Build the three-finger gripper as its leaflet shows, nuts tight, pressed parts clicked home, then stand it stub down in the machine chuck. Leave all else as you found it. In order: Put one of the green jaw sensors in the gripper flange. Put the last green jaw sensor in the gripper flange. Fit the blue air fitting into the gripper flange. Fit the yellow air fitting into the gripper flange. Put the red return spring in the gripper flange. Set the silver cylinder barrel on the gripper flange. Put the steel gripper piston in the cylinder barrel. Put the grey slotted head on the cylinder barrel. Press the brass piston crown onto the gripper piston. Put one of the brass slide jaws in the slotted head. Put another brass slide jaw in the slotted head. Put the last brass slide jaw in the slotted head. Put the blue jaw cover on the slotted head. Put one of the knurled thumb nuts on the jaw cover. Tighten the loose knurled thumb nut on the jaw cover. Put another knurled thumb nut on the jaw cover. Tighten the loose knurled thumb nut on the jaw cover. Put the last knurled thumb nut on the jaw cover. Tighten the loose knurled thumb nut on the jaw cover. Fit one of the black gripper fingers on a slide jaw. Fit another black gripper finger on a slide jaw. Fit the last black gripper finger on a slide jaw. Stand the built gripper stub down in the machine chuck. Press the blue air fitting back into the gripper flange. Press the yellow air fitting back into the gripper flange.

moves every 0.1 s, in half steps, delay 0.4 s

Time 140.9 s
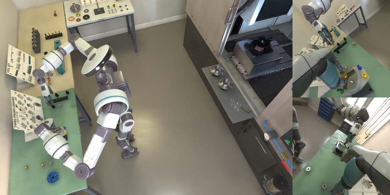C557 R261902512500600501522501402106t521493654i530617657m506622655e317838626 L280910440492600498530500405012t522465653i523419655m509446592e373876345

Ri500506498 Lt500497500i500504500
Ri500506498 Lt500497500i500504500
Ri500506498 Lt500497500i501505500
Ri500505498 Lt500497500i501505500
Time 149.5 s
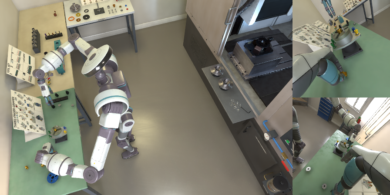C557 R261902512500600501522501402106t521493654i530617657m506622655e317838626 L274942400500600500544500410000t521454653i525429655m509446587e388879341

Ri500505498 L521420574500504500500m500500497
Ri500505498 L523426579501504497500m500499498e474484500
Ri500505498 L521426580501504497500
Ri501505498 L522426577502504499500m500498498
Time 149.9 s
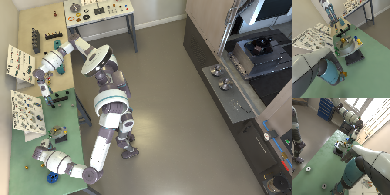C557 R261901512500600501522501402106t521493654i529617657m506622655e317838626 L276928405499600500544500410000t521454653i524429655m509446583e387875339

Ri501505498 L523432579502504499500
Ri500506498 L524446585
Ri500506498 L523474584502504499500
Ri500506498 L516520556
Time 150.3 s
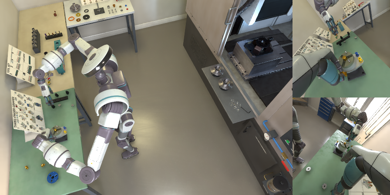C557 R261902512500600501522501402106t521493654i529617657m506622655e317838626 L280912421500600499542499409000t521454653i524429655m509445580e382872339

Ri500505498 L507552527
Ri500505498 L503554507
Ri500505498 L501536502
Ri500505498 L499516498
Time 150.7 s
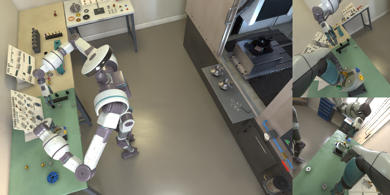C557 R261901512500600501522501402106t521493654i529617657m506622655e317838626 L285901439500600500540500408000t521454653i524429655m509444579e375872342

Ri501506498 L500506500
Ri501506498
Ri501506498
Ri500505498 L502500499501498504500
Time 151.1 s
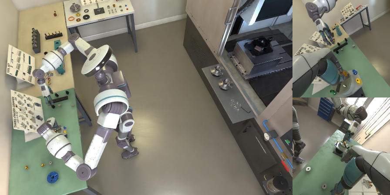C557 R261901512500600501522501402106t521493654i529617657m506622655e317838626 L286910442500600500539500408000t521454653i524429655m509444579e376877344

Ri500505498 L505502496510498513500
Ri500505498 L509504494519498525500
Ri500505498 L512504491521498530500
Ri500505498 L510504492519498527500
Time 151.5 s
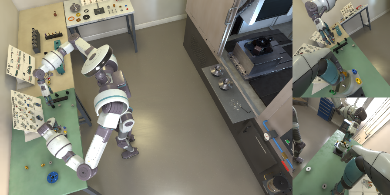C557 R261902513500600501522501402106t521493654i530617657m506622655e317838626 L286911442500600500539500408000t521454653i524429655m509444579e376877345

Ri500506498 L505506496511500517500
Ri500506498 L501508497
Ri500506498 L499504496
Ri500505498 L500502496497500499500
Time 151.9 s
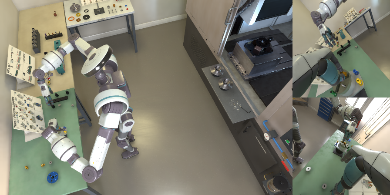C557 R261902512500600500522500402106t521493654i530617657m506622655e317838626 L287912442485598510539515409000t521454653i524429655m509444579e388880341

Ri500505498 L501502502487498494500
Ri500505498 L500502511475498491500
Ri501505498 L495504515470498490500
Ri501505498 L494504513475498493500t502491498
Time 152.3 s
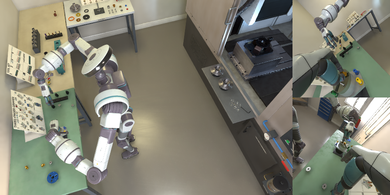C557 R261902513500600501522501402106t521493654i529617657m506622655e317838626 L287913441478596515538523410000t521454653i524429655m509444579e394881340

Ri500506498 L497504508487498494500
Ri500506498
Ri500506498 L505500502
Ri500505498 L508500503500500496500
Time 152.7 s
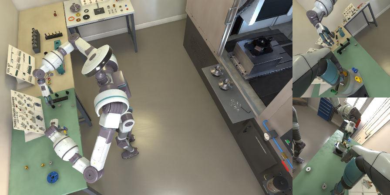C557 R261901512500600501522501402106t521493654i529617657m506622655e317838626 L287914442483598501540508409000t521454653i524429655m509444579e386880342

Ri500505498 L501504502505500485500
Ri500505498 L493504499507500480500
Ri500505498 L493506499507500480500
Ri501506498 L494506500505500485500
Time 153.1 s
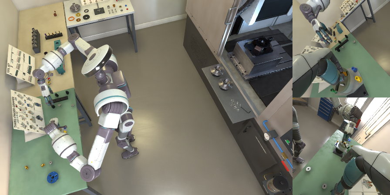C557 R261902512500600501522501402106t521493654i529617657m506622655e317838626 L287914442485599495541501409000t522454653i524429655m509444579e382880344

Ri501506498 L496504500
Ri501506498
Ri500505498 L498502501
Ri500505498
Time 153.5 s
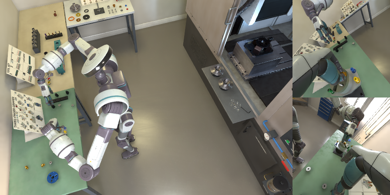C557 R261902512500600501522501402106t521493654i529617657m506622655e317838626 L287915442497600498541500409000t522454653i524429654m509444579e379879345

Ri500505498
Ri500505498
R500498500i500505498 L500500500
Ri500506498
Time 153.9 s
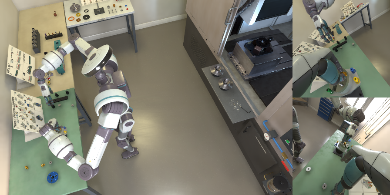C557 R261902512500600501522501402106t521493654i530617657m506622655e317838626 L287915442500600499541499409000t522455653i524429654m509444579e378879346

Ri500506498
Ri500506498
Ri500505498 Lt501492498i501507498
Ri500505498 Lt500497499i500502499
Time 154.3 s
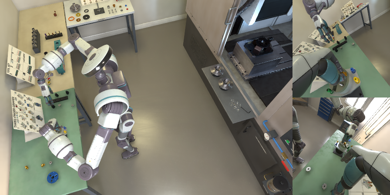C557 R261901512500600501522501402106t521493654i530617657m506622655e317838626 L287915442500600499541499409000t522454653i524429654m509444579e378879346

Ri500505498 Lt500501500i500499500
Ri501505498
Ri501506498 Lt500501500
Ri500506498 Lt500501500i500499500
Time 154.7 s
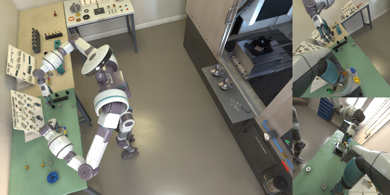C557 R261901512500600501522501402106t521493654i529617657m506622655e317838626 L287915442500600499541499409000t522455653i524429655m509444579e378879345

Ri500506498 Lt500503500i499497500
Ri500505498 Lt500507500i499494500m500502503
Ri500505498 Li499495500m500501504
Ri500505498 Lt500506499i500498500m500501509
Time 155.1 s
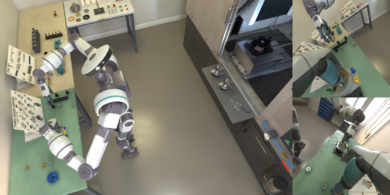C557 R261901512500600501522501402106t521493654i530617657m506622655e317838626 L287915442500600499541499409000t522456654i524428655m509444579e378879345

Ri500505498 L500498500m500500506
Ri500505498 L497480499t500500499m500500503
Ri501506498 L495460493t500498500m500501505
Ri501506498 L483452468500496500500
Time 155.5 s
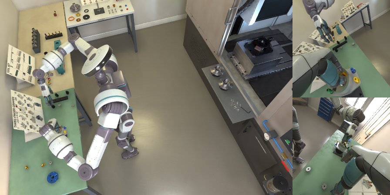C557 R261901512500600501522501402106t521493654i529617657m506622655e317838626 L287915442500600499541499409007t521462654i524424654m509445582e378879345

Ri501506498 L474460439500492500500t500498501
Ri500505498 L465490419500488500500m500499502
Ri500505498 L462522410500484500500m500499502
Ri500505498 L460540411500482500500
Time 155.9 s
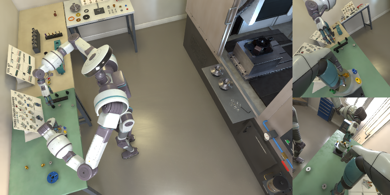C557 R261901512500600501522501402106t521493654i530617657m506622655e317838626 L286910441500600499541500409008t521463653i524423655m509446589e377878345

Ri500505498 L460542411500480500500
Ri500505498 L458540411500480500500
Ri500506498 L460540411500480500500
Ri500506498 L460542411499482503500
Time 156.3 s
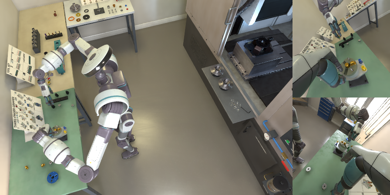C557 R261901512500600501522501402106t521493654i530617657m506622655e317838626 L278909424500600500550500413007t522461654i524423655m509446592e380874341

Ri500506498 L462542410499482503500
Ri500505498 L460540411498480501500
Ri500505498 L460540411498480501500
Ri500505498 L461542412499482503500
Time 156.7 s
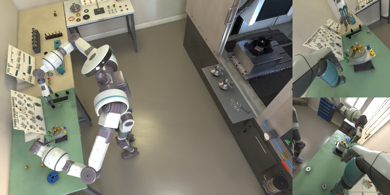C557 R261901512500600501522501402106t521493654i529617657m506622655e317838626 L270918405501600501562500421007t522461654i524423655m509446593e385874339

Ri501505498 L461540414499482503500
Ri501506498 L464536422498482501500e492498501
Ri501506498 L471530434498486501500
Ri500506498 L479522452498490501500
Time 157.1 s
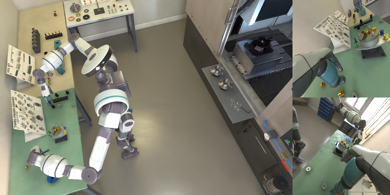C557 R261901512500600501522501402106t521493654i529617657m506622655e317838626 L261927386500600501572500430007t522461654i524423655m509446593e386875339

Ri500505498 L485514469499492503500
Ri500505498 L492506486
Ri500505498
Ri500505498
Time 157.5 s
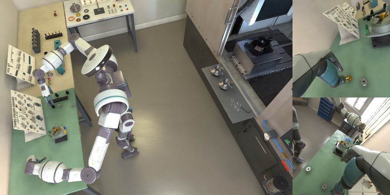C557 R261901512500600501522501402106t521493654i530617657m506622655e317838626 L255933372500600501579500438007t522461654i524423655m509446593e384875339

Ri500505498
Ri500506498
Ri500506498
Ri500506498
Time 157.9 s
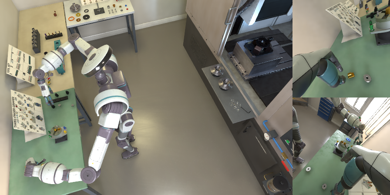C557 R261901512500600501522501402106t521493654i530617657m506622655e317838626 L253935368499600500581501441007t522461654i524423655m509446593e384875340

Ri500505498 L500502500
Ri500505498
Ri501505498
Ri501505498
Ri500506498
Ri500506498 L505504507499502498500t500503500i499496500
Ri500506498 L511514517499504498500t500506500i499494500
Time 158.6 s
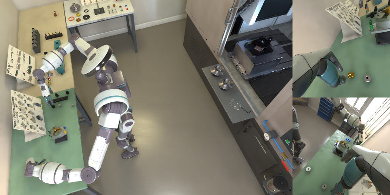C557 R261901512500600501522501402106t521493654i529617657m506622655e317838626 L253936368499600500581501441007t522461654i524423655m509446593e384875340

Ri500505498 L515524520499506498500
Ri500505498 L513530516500506500500
Ri500505498 L509528512
Ri500505498 L504524505
Ri501505498 L501514502
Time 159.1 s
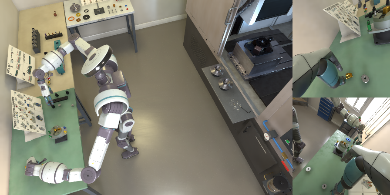C557 R261901512500600501522501402106t521493654i529617657m506622655e317838626 L255937370500600500580500439013t521465654i523419655m509446593e384876340

Ri501506498 L500504500
Ri501506498
Ri500506498
Ri500505498
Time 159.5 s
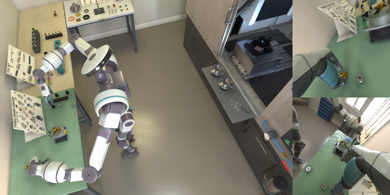C557 R261901512500600501522501402106t521493654i529617657m506622655e317838626 L256943372500600500578500438015t521467653i523417655m509446593e385878341

Ri500505498 Lt500495500i500503500
Ri500505498 Lt500493500i501504500
Ri500505498 Li501504500
Ri500505498 Lt500494500i501505500
Ri500506498 Lt500495500i500504500
Ri500506498 Lt500495500i500504500
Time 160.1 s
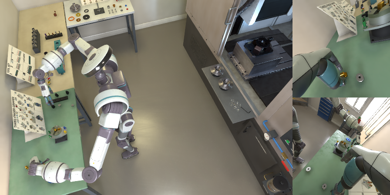C557 R261901512500600501522501402106t521493654i530617657m506622655e317838626 L256943372500600500578500438014t521466654i523418655m509446593e385879341

Ri500506498 Lt500495500i500504500
Ri500505498 Lt500495499i501504500
Ri500505498 Lt500495499i501505500
Ri501505498 Lt500498499i500501499
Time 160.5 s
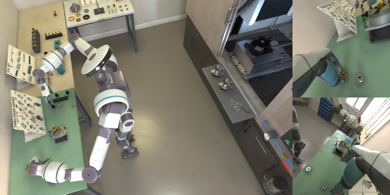C557 R261901512500600501522501402106t521493654i529617657m506622655e317838626 L256943372500600500578500438004t522458654i524423655m509446593e385879341

Ri501505498 Lt500495498i500505498m500500498
Ri500506498 Lt501491497i501509497m500501496
Ri500506498 L500498500t501490497i502510497
Ri500506498 L500494500m500500496
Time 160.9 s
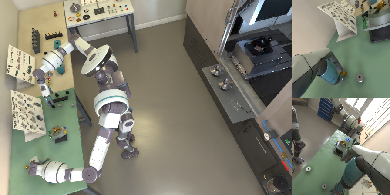C557 R261901512500600501522501402106t521493654i529617657m506622655e317838626 L256943372500600500578500438000t522454653i524427655m509446593e385879341

Ri500505498 L500484500m500500496
Ri500505498 L500470500m500500496
Ri500505498 L501452508500496500500m500500496
Ri500505498 L504438522500488500500
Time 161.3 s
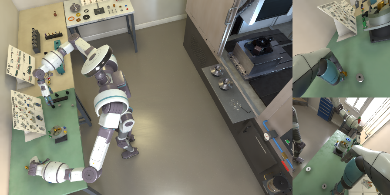C557 R261901512500600501522501402106t521493654i530617657m506622655e317838626 L256943372500600500578500438000t522453653i524428655m509446590e385879341

Ri501505498 L510440537500478500500m500500496
Ri501506498 L515452548500470500500
Ri501506498 L515466554502466499500m500500497
Ri500506498 L513470555502466499500m500499498
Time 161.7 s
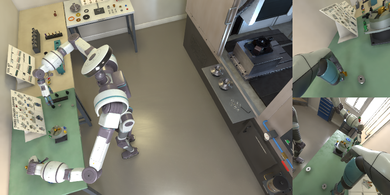C557 R261901512500600501522501402106t521493654i529617657m506622655e317838626 L256937373500600500579500439000t522453653i525428655m509446585e386877340

Ri500505498 L513468555500464500500
Ri500505498 L513468555500464500500m500498498
Ri500505498 L513470555500464500500e494512511
Ri500505498 L514470557500464500500
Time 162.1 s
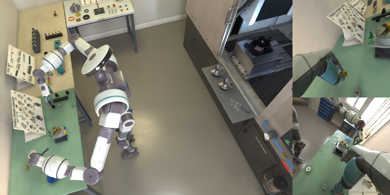C557 R261901512500600501522501402106t521493654i530617657m506622655e317838626 L259926382500600500590500456000t522453653i525428655m509446581e389875338

Ri500506498 L514470557500464500500
Ri500506498 L514472557502466499500
Ri500506498 L513470555500466500500
Ri500505498 L513470555499464498500
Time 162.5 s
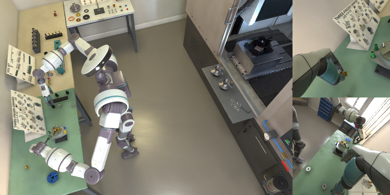C557 R261901512500600501522501402106t521493654i530617657m506622655e317838626 L262920393500600500598500481000t522453653i525428655m509444579e390878339

Ri500505498 L514472557499464498500
Ri500505498 L514472557499464498500
Ri501505498 L514472557499464498500
Ri501505498 L514472557499464498500
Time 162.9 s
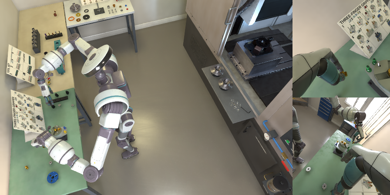C557 R261901512500600501522501402106t521493654i529617657m506622655e317838626 L265913405499600501600501507000t522453653i525428655m509444578e386883344

Ri500506498 L513472555499464496500e440516554
Ri500506498 L514470557499466496500e435512558
Ri500506498 L511474549497470497500
Ri500505498 L509484537497478499500
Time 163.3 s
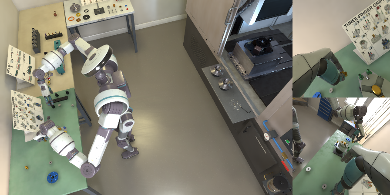C557 R261901512500600501522501402106t521493654i529617657m506622655e317838626 L268907417499600501594500533000t522453653i525428655m509444578e377888353

Ri500505498 L506486526499484498500
Ri500505498 L504488522499488498500e469492519
Ri500505498 L502488527499488498500e453442480
Ri501506498 L504488526499486498500t502491497i501509497e438388447
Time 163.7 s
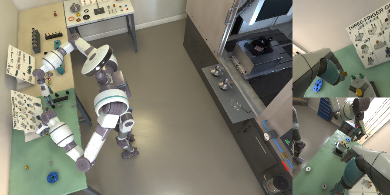C557 R261901512500600501522501402106t521493654i529617657m506622655e317838626 L271901428499600501583500556000t522453653i525428655m509444578e366892365

Ri501506498 L505486524499484498500e431360441
Ri501506498 L508488525501484497500e434364460
Ri500505498 L509486527503482497500e435378479
Ri500505498 L509494529503482497500e443400497
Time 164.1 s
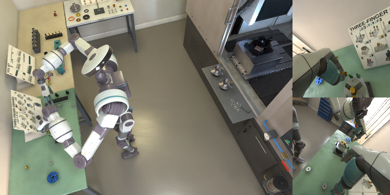C557 R261901512500600501522501402106t521493654i529617657m506622655e317838626 L272899434499600501577500564000t522453653i525428655m509444578e358889367

Ri500505498 L510520537501482497500e450436516
Ri500505498 L508544536501486497500e461460522
Ri500505498 L504562520e477466512
Ri500505498 L500562504501498497500e486464502
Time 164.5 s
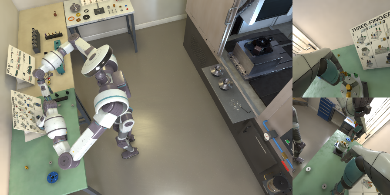C557 R261901512500600501522501402106t521493654i530617657m506622655e317838626 L273896439499600500568501573000t522453653i524428654m509444578e345861359

Ri500506498 L501548497e488464498
Ri500506498 L502530499e491472499
Ri500506498 Le496486500
Ri500505498
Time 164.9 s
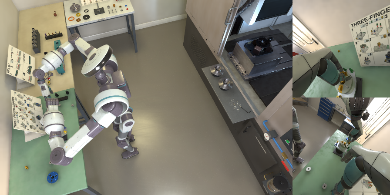C557 R261901513500600501522501402106t521493654i530617657m506622655e317838626 L275904445500600500560500580000t522453653i524428654m509444578e336851361

Ri500505498 L500500500
Ri501505498
Ri501506498 L499500498494500500500e488488509
Ri500506498 L502502499479500502500e467466530
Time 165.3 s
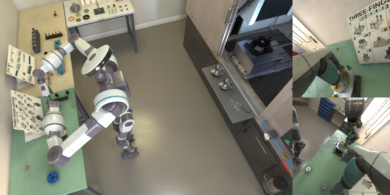C557 R261901512500600501522501402106t521493654i529617657m506622655e317838626 L275911445500600500560500580000t522453653i524428654m509444578e335845361

Ri500506498 L501502504467500505500e447448551
Ri500505498 L502502510463500504500e437442568
Ri500505498 L503506512468500502500e446450565
Ri500505498 L500506506481500501500e467464541
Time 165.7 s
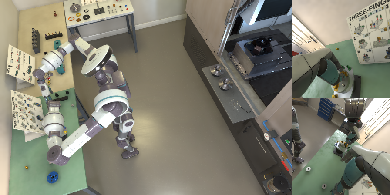C557 R261901512500600501522501402106t521493654i530617657m506622655e317838626 L275911444500600499560501580000t522453653i524428654m509444578e334844362

Ri500505498 L501502502e484474519
R501500497i500505498 L507504501e489480511
Ri501506498 L504500500505500496500e494474502
Ri501506498 L497502497514498488500e504462488
